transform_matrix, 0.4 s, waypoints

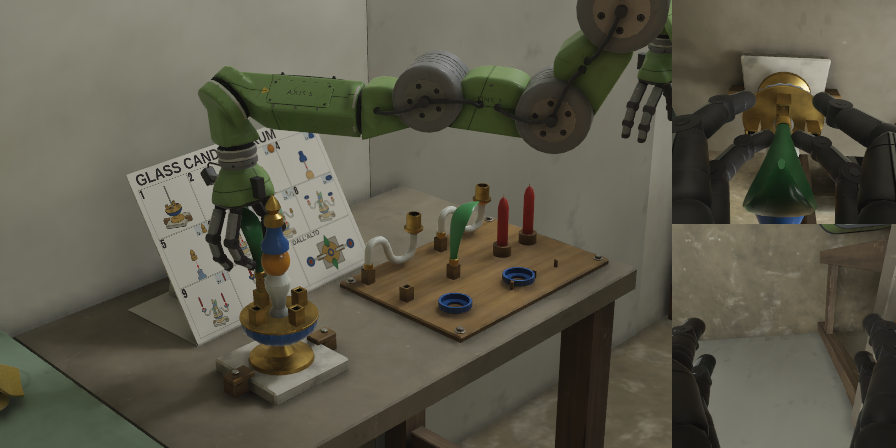R 389 -424 975, 0 0 -100, 6 100 0, 126, tips 18 -74 147, 18 74 147, -18 74 147, -18 -74 147. L 536 475 955, -12 2 -99, 0 -100 -2, 46, tips 19 31 147, 18 -31 147, -18 -15 144, -18 14 144. Base. Camera -709 1431 1692, 68 -62 -40, -68 -73 -3
right matrix: -0.998 0.057 -0.003 0.389 0.057 0.998 0.003 -0.424 0.003 0.003 -1.000 0.975; gripper: 0.126; thumb: 0.018 -0.074 0.147; index: 0.018 0.074 0.147; middle: -0.018 0.074 0.147; ring: -0.018 -0.074 0.147
left matrix: 0.992 0.001 -0.124 0.536 0.003 -1.000 0.018 0.475 -0.124 -0.018 -0.992 0.955; gripper: 0.046; thumb: 0.019 0.031 0.147; index: 0.018 -0.031 0.147; middle: -0.018 -0.015 0.144; ring: -0.018 0.014 0.144
base: 0.000 0.000 0.000

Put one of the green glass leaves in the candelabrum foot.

right matrix: -0.998 0.057 -0.002 0.389 0.057 0.998 0.004 -0.424 0.002 0.004 -1.000 0.975
left matrix: 0.992 0.000 -0.123 0.536 0.003 -1.000 0.018 0.475 -0.123 -0.018 -0.992 0.943; gripper: 0.047; index: 0.018 -0.032 0.147; middle: -0.018 0.000 0.137; ring: -0.018 -0.001 0.137
